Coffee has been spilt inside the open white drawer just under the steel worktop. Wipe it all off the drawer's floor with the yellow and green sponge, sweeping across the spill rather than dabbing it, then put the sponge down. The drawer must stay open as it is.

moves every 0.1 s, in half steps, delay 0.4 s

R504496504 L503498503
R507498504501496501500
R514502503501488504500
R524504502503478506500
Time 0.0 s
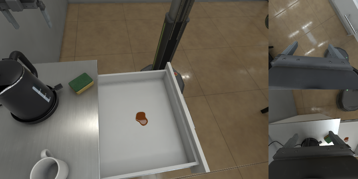C558 R406595378500600500599500515110e449519434 L678613332482591463412502548110e686593420

R530504502504470507500
R533506499504466507500
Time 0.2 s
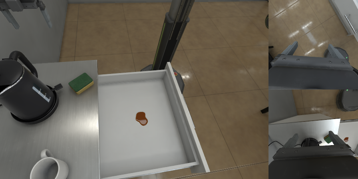C558 R406595378500600500599500516110e449519434 L678613332482591463412502548110e686593420

R534506498503464509500
R533506499503464509500 L500500503
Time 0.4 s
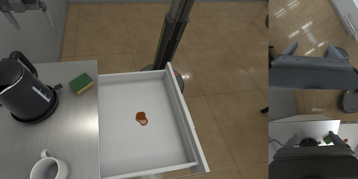C558 R408596378498600501598502522110e449518434 L678613332482591463412502548110e686593420

R531504498505466509500
R531504495505466509500
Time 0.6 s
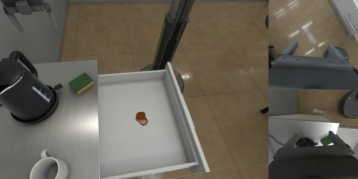C558 R411597377495600503594504534110e449515434 L678613332482591463412502548110e686593420

R531504495503464509500
R530504496503464509500
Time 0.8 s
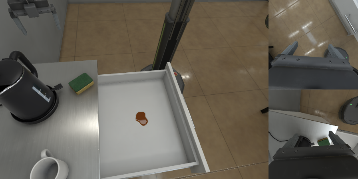C558 R414598376491600503588506546110e450512434 L678613332482591463412502548110e686593420

R528502495503464509500
R528502492503464509500
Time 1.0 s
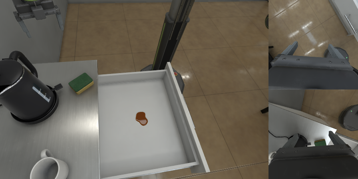C558 R417599375488599504581508558110e450510433 L678613332482591463412502548110e686593420

R528502492504464510500
R527502491503466509500
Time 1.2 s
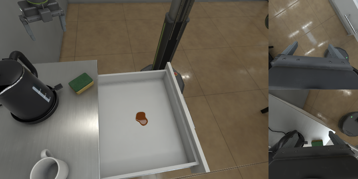C558 R420600374484599503572510569110e450508432 L678613332482591463412502548110e686593420

R527500491503466509500
R529500489503464509500
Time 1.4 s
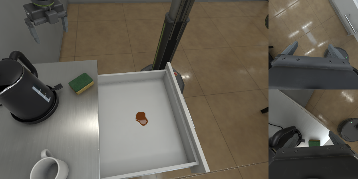C558 R423601373480598502561511578110e451506431 L678613332482591463412502548110e686593420

R527500488501464510500
R526500486501466510500
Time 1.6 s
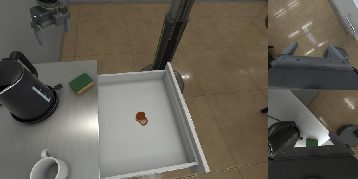C558 R426602371476597500550512586110e450508432 L678613332482591463412502548110e686593420

R526500486501466510500
R526500486501464510500
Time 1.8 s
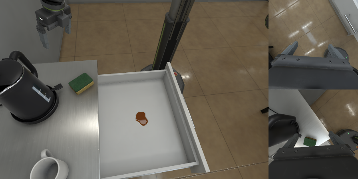C558 R429602369473596498537512592110e450510433 L678613332482591463412502548110e686593420

R524498485503464511500
R524498482503464511500
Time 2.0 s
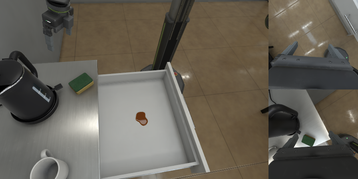C558 R432603368470595495524513596110e450512433 L678613332482591463412502548110e686593420

R524498482501466510500
R524498482501466510500
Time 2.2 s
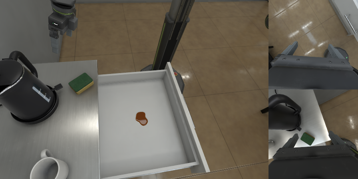C558 R434603365467594491510513599110e449515434 L678613332482591463412502548110e686593420

R526496481500464511500
R526496481500464511500
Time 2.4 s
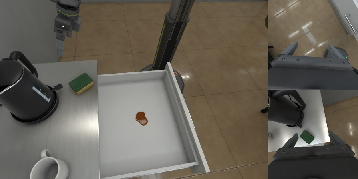C558 R437603363465593488496512599110e449518435 L678613332482591463412502548110e686593420

R524494479500466511500
R524494479500466511500
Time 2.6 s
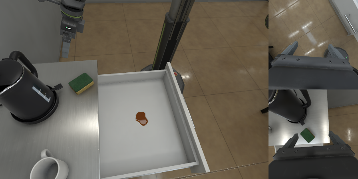C558 R439603361463592484482510598110e449522436 L678613332482591463412502548110e686593420

R524496479500466511500
R524494479500466511500
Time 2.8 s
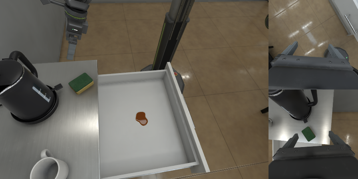C558 R442603358462590478468509594110e449525436 L678613332482591463412502548110e686593420

R524492479498466513500
R522492482500470511500
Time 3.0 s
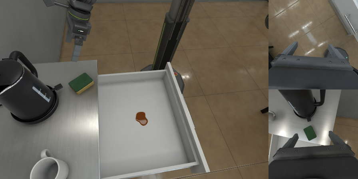C558 R445603355461588474456507589110e449528437 L678613332482591463412502548110e686593420

R517494486500478508500
R510496493498486504500
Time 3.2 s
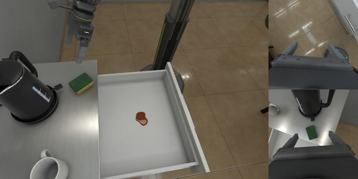C558 R447603353461587469444505583110e449532437 L678613332482591463412502548110e686593420

R506498500499494501500
hold
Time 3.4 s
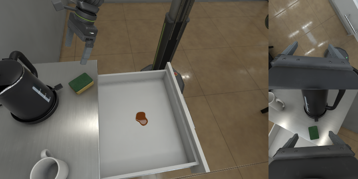C558 R450602350461585463434502575110e449534437 L678613332482591463412502548110e686593420

hold
hold
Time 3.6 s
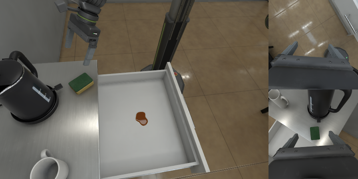C558 R451602348462584461428500570110e450536437 L678613332482591463412502548110e686593420

hold
R501496504
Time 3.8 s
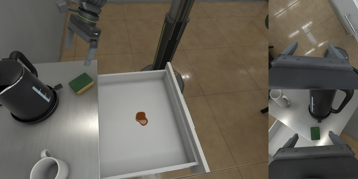C558 R452602348462584460427500569110e450536437 L678613332482591463412502548110e686593420

R503494506
hold
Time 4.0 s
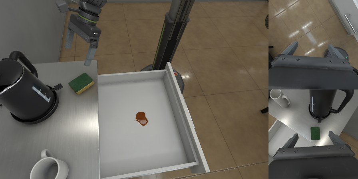C558 R452602348462583460427500569110e450536437 L678613332482591463412502548110e686593420

hold
hold
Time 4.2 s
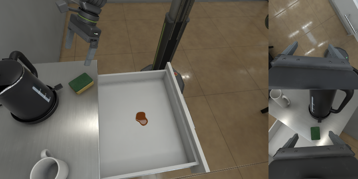C558 R452602348462583460427500569110e450536437 L678613332482591463412502548110e686593420

R501500504 L501502501
R501510504e501522499 L501512501e499512496
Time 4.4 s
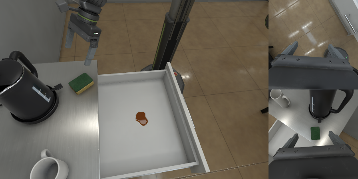C558 R452602348462583460427500569110e449536437 L678613332482591463412502548110e686593420

R501526504e501536499 L503528503e500530497
R501540504e501552499 L503542503e499540499
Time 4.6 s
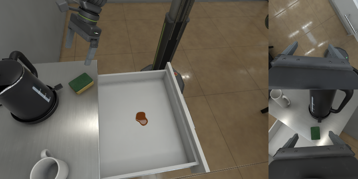C558 R452602348462583460427500569110e449535437 L678613332482591463412502548110e686593420

R501548504e504568502 L501550501e497542500
R500544503e504562502 L500546503e496540498
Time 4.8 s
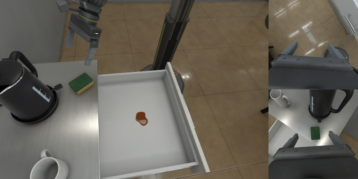C558 R452602349462583460427500569110e450536438 L678613332482591463412502548110e686593420

R501536501e501550499 L501538504e499538499
R503534503e503548497 L503536503e500538497
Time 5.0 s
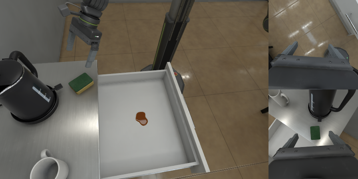C558 R452606349462584460428500569110e450539438 L678617332482591463412502548110e686596420

R504534504e501546499 L503536503e499538496
R501534504e501546499 L501536501e499538496
